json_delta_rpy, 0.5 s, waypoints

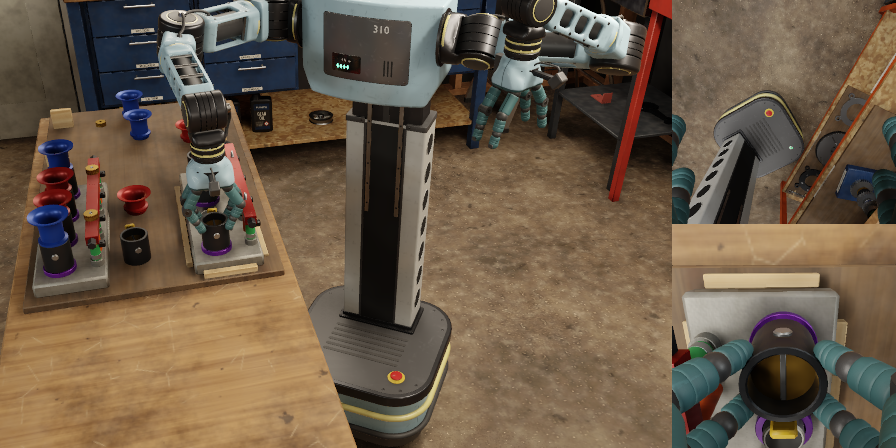R 573 -137 954, 0 -1 -100, 58 -81 1, 34, tips 20 -25 130, 19 25 130, -19 25 130, -19 -26 130. L 355 353 1133, 0 0 -100, 87 -50 0, 112, tips 19 66 131, 19 -66 131, -19 -66 131, -19 66 131. Base. Camera 1593 489 1702, -79 -30 -54, -36 93 1

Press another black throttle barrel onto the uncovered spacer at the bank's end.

{"right": {"position": {"x": 0.6, "y": -1.2, "z": 20.9}, "rotation": {"roll": 0.6, "pitch": 0.0, "yaw": -0.3}, "grip": 0.46, "thumb": {"thumb_x": -1.0, "thumb_y": -8.7, "thumb_z": 1.5}, "index": {"index_x": 0.0, "index_y": 8.5, "index_z": 1.0}, "middle": {"middle_x": 0.0, "middle_y": 9.6, "middle_z": 1.0}, "ring": {"ring_x": 0.0, "ring_y": -8.0, "ring_z": 1.0}}, "left": {"position": {"x": 0.6, "y": 0.1, "z": -0.4}, "rotation": {"roll": 0.0, "pitch": 0.1, "yaw": 0.0}}, "base": {"forward": 0.1, "left": 0.2, "turn_left": 0.0}}
